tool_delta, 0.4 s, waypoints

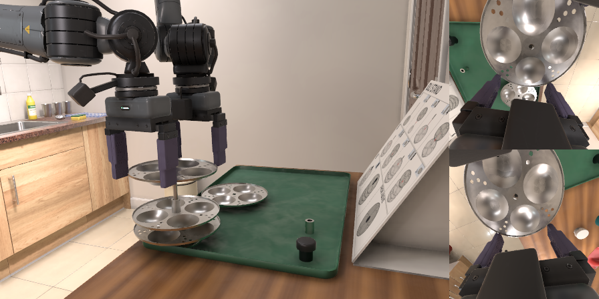R -136 157 542, -1 100 -1, 85 0 -53, 94. L -61 161 671, 1 100 3, -86 -1 51, 94. Base. Camera 308, -1 22 98, 100 4 0

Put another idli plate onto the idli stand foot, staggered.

R506498513501502499500 L506498511501503501500 B500500500
